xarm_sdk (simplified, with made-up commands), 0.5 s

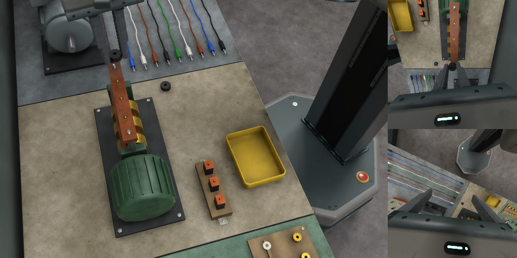R 323 -301 398, 0 0 -100, 0 100 0, 128. L 663 -135 217, 0 0 -100, 99 -14 0, 25. Camera 809 380 763, -29 -45 -85, -85 52 2
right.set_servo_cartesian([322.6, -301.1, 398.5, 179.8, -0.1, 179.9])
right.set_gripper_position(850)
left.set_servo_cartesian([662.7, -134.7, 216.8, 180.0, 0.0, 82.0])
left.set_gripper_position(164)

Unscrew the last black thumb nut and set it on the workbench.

right.set_servo_cartesian([322.4, -300.6, 398.7, 179.9, -0.1, 179.9])
left.set_servo_cartesian([587.6, -117.4, 209.0, 180.1, 0.2, 27.4])
left.set_gripper_position(0)
